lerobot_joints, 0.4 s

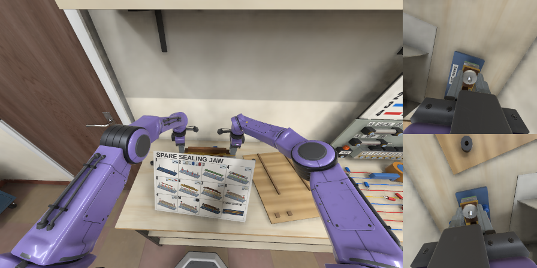R joints 94 13 56 48 93 82 -83, 649 -155 90, 0 0 -100, -100 2 0, 33. L joints 106 -8 6 48 14 -68 128, 646 145 94, 0 1 -100, 99 13 0, 32. Torso joints 807. Base. Camera 133 5 707, 72 3 -69, 5 -100 0
{"right_j1.pos": 93.9, "right_j2.pos": 13.0, "right_j3.pos": 56.5, "right_j4.pos": 48.2, "right_j5.pos": 92.6, "right_j6.pos": 81.7, "right_j7.pos": -83.3, "right_grip.pos": 35, "left_j1.pos": 106.4, "left_j2.pos": -8.2, "left_j3.pos": 6.2, "left_j4.pos": 48.3, "left_j5.pos": 13.8, "left_j6.pos": -68.3, "left_j7.pos": 128.5, "left_grip.pos": 34, "t1.pos": 806.9, "forward.pos": 0.0, "left.pos": 0.0, "turn_left.pos": 0.0}

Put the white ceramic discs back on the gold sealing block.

{"right_j1.pos": 93.4, "right_j2.pos": 12.7, "right_j3.pos": 56.5, "right_j4.pos": 47.5, "right_j5.pos": 92.7, "right_j6.pos": 81.5, "right_j7.pos": -83.5, "right_grip.pos": 25, "left_j1.pos": 104.7, "left_j2.pos": -7.9, "left_j3.pos": 6.2, "left_j4.pos": 45.8, "left_j5.pos": 14.2, "left_j6.pos": -69.6, "left_j7.pos": 128.4, "left_grip.pos": 24, "t1.pos": 806.9, "forward.pos": -0.1, "left.pos": 0.0, "turn_left.pos": 0.0}
